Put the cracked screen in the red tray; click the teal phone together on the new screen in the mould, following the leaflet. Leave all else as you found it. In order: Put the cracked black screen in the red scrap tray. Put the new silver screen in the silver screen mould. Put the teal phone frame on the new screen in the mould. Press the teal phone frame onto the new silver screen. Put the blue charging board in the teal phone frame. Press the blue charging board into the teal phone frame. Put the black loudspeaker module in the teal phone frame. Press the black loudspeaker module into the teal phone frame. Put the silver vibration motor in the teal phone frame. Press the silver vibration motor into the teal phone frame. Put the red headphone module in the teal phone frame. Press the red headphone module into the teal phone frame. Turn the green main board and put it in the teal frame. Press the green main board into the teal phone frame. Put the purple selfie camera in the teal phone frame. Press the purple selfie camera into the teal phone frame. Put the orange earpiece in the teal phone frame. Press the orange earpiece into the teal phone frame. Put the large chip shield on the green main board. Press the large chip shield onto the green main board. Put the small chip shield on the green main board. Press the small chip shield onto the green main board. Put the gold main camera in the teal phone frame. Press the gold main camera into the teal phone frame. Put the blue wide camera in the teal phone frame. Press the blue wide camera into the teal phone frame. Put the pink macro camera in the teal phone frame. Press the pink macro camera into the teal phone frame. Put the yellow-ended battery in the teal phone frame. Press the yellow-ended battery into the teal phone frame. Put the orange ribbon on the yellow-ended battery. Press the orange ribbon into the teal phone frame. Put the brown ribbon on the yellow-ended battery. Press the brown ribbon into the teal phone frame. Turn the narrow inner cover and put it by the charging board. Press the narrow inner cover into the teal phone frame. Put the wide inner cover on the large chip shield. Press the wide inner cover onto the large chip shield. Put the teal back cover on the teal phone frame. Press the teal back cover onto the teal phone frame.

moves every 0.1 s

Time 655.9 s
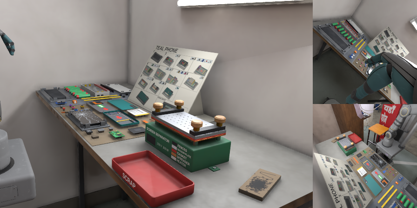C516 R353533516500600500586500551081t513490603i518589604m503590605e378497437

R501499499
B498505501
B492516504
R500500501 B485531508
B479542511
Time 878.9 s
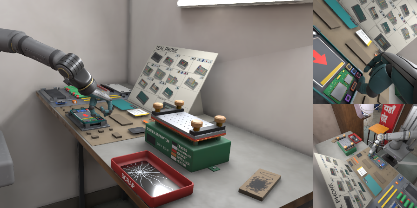C516 R454583488500600500584500554006t515526590i515553591m506537562e360519492

hold
R499500502i501495500
R500504500t500503500i501495500
R500509500i501495500
R501512500t500503500i500495500
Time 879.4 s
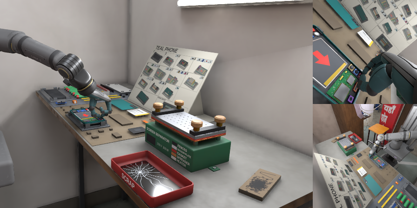C516 R453584489499600500584500554000t515531591i516545592m506537562e360519492

R501511500t500504500
R501509499t500500499i499500500
R500509499t500503497i500498499
R500509499m500500499
R500509500m500500498
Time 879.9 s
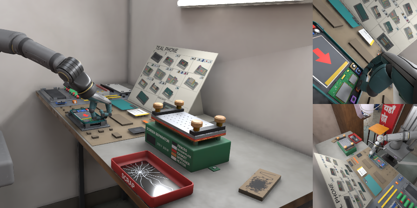C516 R454586489500600501584500554000t515531589i517541588m506537562e361519492

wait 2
Rt501505499i500498501m500500498
R500507500
R500501499t501507498i500497500m500500498
R500495499
R502491497
R503489495t501507497i501495499m500500499
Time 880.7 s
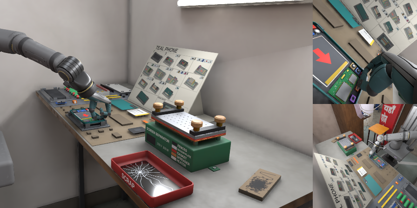C516 R454585489499600500584500555000t515533589i516541590m506537558e361518492

R503492495t501508497i501494497m500500498
R502496497t501509496i501493496
Rt501510495i501492495
Rt501510494i501491494
Rt501511494m500500499
R501498500t502511494
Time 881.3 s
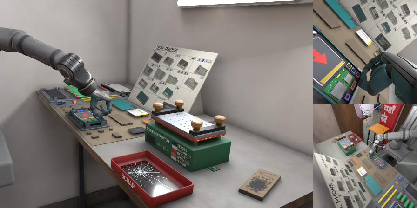C516 R454583488499600500584500554000t514534590i517541590m506537556e361518491

R501491499t501507496i500495496m500500501
R500484499t501499499i500504500m499500505
R500480500t500494500i498509501m499499506
R500482500t500494501i497510502m500500505
R501488500i498506501
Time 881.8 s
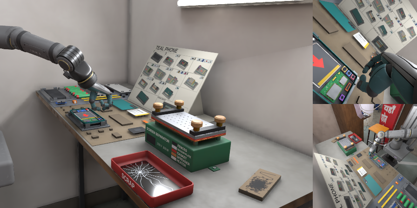C516 R454576488499600500584500554001t515529590i516550592m505536561e360517490

hold
Ri499500500m500500501
hold
R500500499t500501500
hold
Rt500497504i499504505m500500504
Rt500485512i498517513m499505521
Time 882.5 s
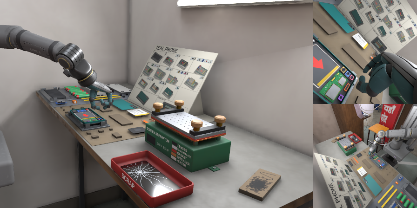C516 R454575488499600500584500554005t514527593i514554595m505536565e359517490

Rt499471514i500529513m497525537
Rt500468509i501531506m497546537
Rt499476502i504520500m499543521
Rt499487498i504510498m500531505
Ri503503499m501515499
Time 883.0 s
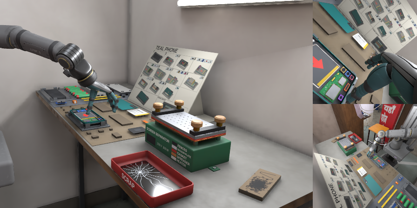C516 R454575488499600500584500554081t514492604i517588605m503582606e359517490

hold
R502500502t499504501i500497501m500496500
R508500510i500493501
R516500521t500505501
R527500536t500504501i500498501m501500500e518512509
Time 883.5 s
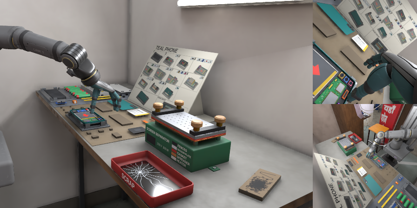C516 R456575491499600500584500554076t513494605i518582606m503583605e361517491

R535500548t500508501i500497501m500499500e524517512
R540500555t500501500i500499500e530522514
R542501558t500503501i500496500m500498500e533523512
R542500558500500499500t500505501i500496500m500497500e536525510
R540502556e537527507
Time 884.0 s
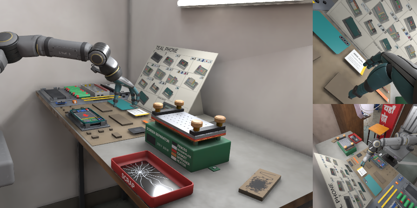C516 R471575513499600499584501554068t513500606i518579606m503582605e373526496

R534507548
R527514537t500494498i500504499m500501500
R517518523
R509518512i500504499
R503513504
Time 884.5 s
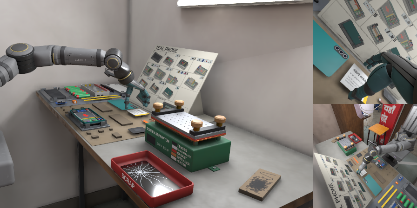C516 R481582529500600499584501554071t513497604i518581605m503581605e384535498

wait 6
R501499499
hold
hold
R500499499
hold
hold
R500504500
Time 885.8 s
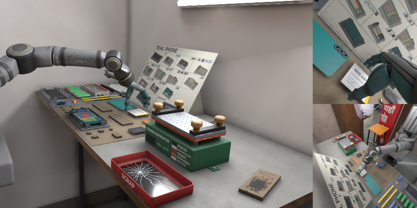C516 R481582529500600500584500554072t513497604i518581605m503581605e384535498

R500509500
R499512500
R500512499501501500500
R500508499
hold
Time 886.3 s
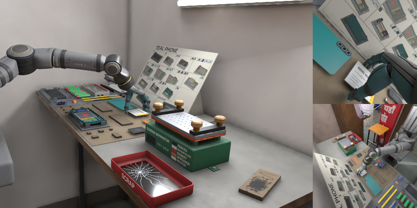C516 R481586529500600500584500554072t513497604i518581605m503581605e384536499

hold
Rt500504500i500497500m500497500
Rt500506500i500494500m500495500
Rt500506500m500495500
Rt500506500i500494500m500495500
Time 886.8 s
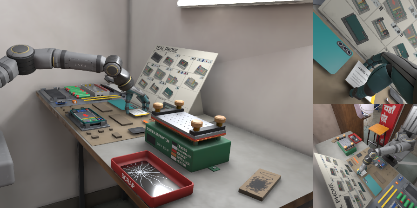C516 R481587529500600500584500554061t513502604i518576605m503577605e384536499

Rt500506500i500494500m500495500
Rt500501500i500499500m500495500
Rt500504500i500498500m500499500
Rt500509501i500495501m500499500
Rt500511500i500494500
Rm500497500
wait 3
